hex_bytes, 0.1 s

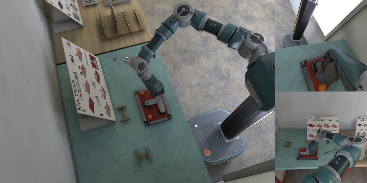R 93 1195 558, -1 100 -1, 81 1 -58, 8, tips 18 30 106, 18 63 108, 6 43 74, -10 41 66, -22 39 60. Base. Camera 1245, 0 91 42, 100 0 0

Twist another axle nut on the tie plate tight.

8048078007F980356FEC3800800800800800800800800800800800800800800800800800800
